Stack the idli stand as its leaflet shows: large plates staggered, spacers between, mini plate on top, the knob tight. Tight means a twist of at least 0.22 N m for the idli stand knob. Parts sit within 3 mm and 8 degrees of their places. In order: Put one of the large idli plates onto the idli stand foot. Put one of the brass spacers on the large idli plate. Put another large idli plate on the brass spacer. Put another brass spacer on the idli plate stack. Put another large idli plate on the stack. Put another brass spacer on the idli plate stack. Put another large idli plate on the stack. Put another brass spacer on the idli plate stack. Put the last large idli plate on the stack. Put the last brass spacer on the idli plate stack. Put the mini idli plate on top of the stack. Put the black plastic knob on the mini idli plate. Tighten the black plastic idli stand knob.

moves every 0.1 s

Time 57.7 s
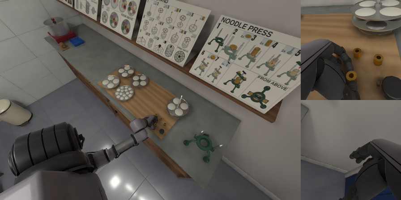C557 R620641216507599490589499545096t515488623i526605624m505606625r484606622l460602603e540646187 L510707330543589485479493402009t516471609i522438610m505456574r489460566l473462560e424653258 E556557

Lt500498500i500505500
Lt500501499i500501499
Lt500498498i500502498r500500499l500500499
Lt501495497i500504497m500500497r500500497l500500497
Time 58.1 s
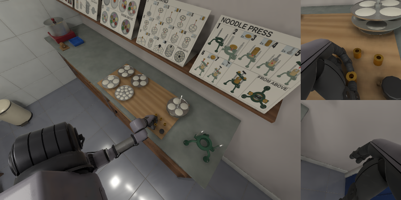C557 R620641216507599490589499545096t515488623i526605624m505606625r484606622l460602603e540646187 L510707330543589485479493402008t516471608i522441609m505456574r489460566l473462560e424653258 E556557

Lt501493497i500506497
Lt501494498m500500497r500500497l500500497
Lt501494499i500507498m500500497r500500497l500500498
Lm500500497l500500498
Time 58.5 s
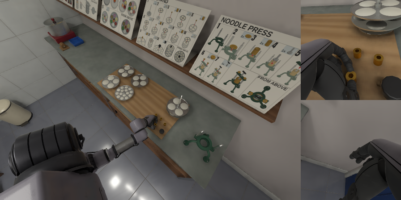C557 R620641216507599490589499545096t515488623i526605624m505606625r484606622l460602603e540646187 L510707330543589485479493402006t515470608i522441609m505456570r489460562l473462556e424653258 E556557

Lm500500497r500500497l500500498
L500499500t501493498m500500497l500499498
L500496500i500506496m500500497r500499497l500499498
L500490500
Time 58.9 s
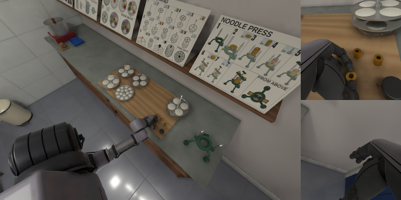C557 R620641216507599490589499545096t515488623i526605624m505606625r484606622l460602603e540646187 L510707330543589485479493402006t515470608i522442610m505456566r488459559l473461553e424653257 E556557

L503480503m500500497r500499498l500499498
L507470507
L515463514
L522461520m500499499r500499499l500499499
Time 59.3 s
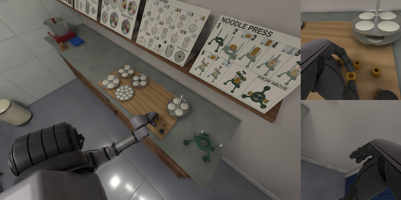C557 R620641216507599490589499545096t515488623i526605624m505606625r484606622l460602603e540646187 L512698331543589485479493402006t515470608i522442610m505456563r488459557l472461551e426653260 E556557

L527461524
L529463526
L529464526
L530463527
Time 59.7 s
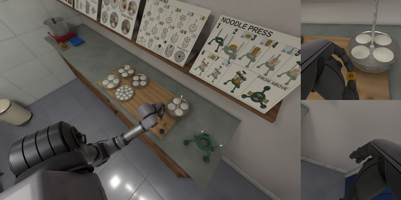C557 R620641216507599489589499545096t515488623i526605624m505606625r484606622l460602603e540646187 L524681342543589485479493402006t515470608i522442610m505455563r488458556l472460551e438654272 E556557

L530464527
L530464527
L529464527
L530464527
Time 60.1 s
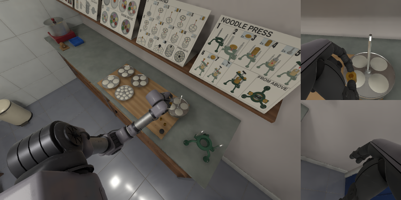C557 R620641216507599489589499545096t515488623i526605624m505606625r484606622l460602603e540646187 L535668352543589484479493402006t515470608i522442610m505455563r488458556l472460551e453652285 E556557

L528466526
L526468523
L519476517
L512485511
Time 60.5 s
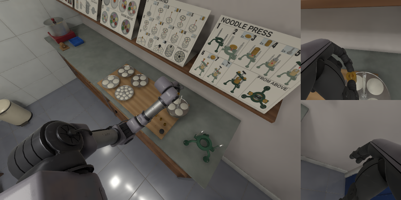C557 R620641216507599490589499545096t515488623i526605624m505606625r484606622l460602603e540646187 L547653363543589484479493402006t515470608i522442610m505455563r488458556l472460551e467645295 E556557

L505494505
hold
hold
hold
L503500498
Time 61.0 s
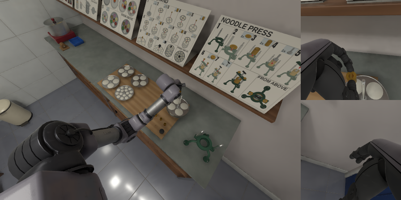C557 R620641216507599490589499545096t515488623i526605624m505606625r484606622l460602603e540646187 L548651364543589485479493402006t515470608i522442610m505455563r488458556l472460551e469644296 E556557

L507501497
L511502495
L513502495
L510501496
